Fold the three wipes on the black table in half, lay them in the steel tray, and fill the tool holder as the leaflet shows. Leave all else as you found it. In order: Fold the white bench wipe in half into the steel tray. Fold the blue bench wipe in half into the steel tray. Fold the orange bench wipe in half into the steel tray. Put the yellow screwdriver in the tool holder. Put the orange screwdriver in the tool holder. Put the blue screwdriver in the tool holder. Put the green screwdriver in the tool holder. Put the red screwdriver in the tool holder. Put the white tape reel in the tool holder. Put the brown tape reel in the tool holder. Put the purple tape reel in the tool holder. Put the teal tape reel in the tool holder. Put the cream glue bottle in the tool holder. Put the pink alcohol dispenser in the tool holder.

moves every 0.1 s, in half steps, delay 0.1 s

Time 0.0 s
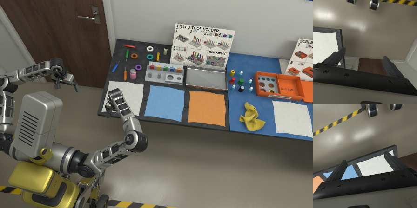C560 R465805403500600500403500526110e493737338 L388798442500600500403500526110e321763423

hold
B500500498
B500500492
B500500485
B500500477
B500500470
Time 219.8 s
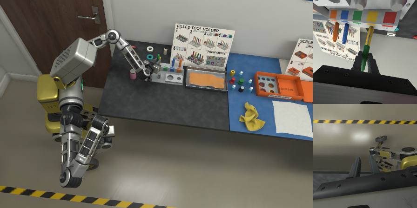C560 R450806365500600500401500488025e418783309 L527812515545533583412500547017e454761510

L542508505502502499500e514536492
L534508514502502499500e510530497
L528510521
L522510524
L517512525
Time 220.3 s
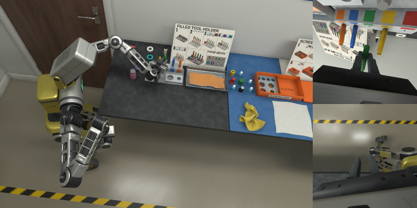C560 R450806365500600500401500488025e418783309 L537814518545531583412500548017e457768508

L513512523
L509510518e502518509
L506510511e502520509
L503508507e502514506
L502504506e501508504
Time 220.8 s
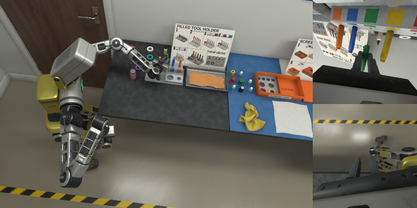C560 R450805365500600500401500488025e418783309 L540817523546531583412500548017e457773510

L501504504
hold
hold
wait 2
L499502498
L499504498
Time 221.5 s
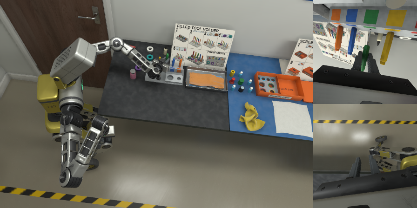C560 R450806365500600500401500488025e418783309 L540818523546531583412500548017e457773510

L500506500
hold
L500504500
L500504500
L500504500
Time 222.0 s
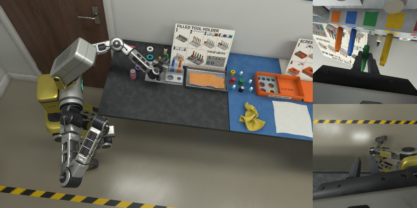C560 R450806365500600500401500488025e418783309 L540819523546531583412500548017e457774510

L500504500
L500504500
L500506500
L500508500
L500508500
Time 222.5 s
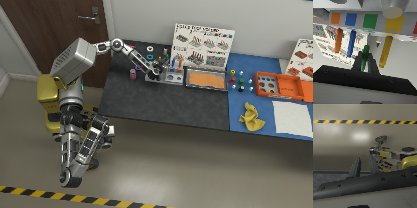C560 R450806365500600500401500488025e418783309 L540821523546531583412500548017e457775510

L500508500
L500508500
L500508500
L500508500
L500510500
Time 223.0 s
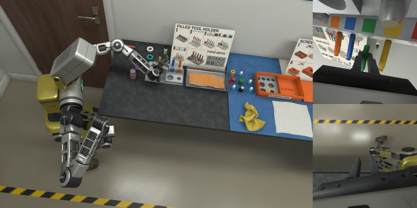C560 R450806365500600500401500488025e418783309 L540823523546531583412500548017e458776510

L500510500
L500510500
L500508500
L500508500
L500508500
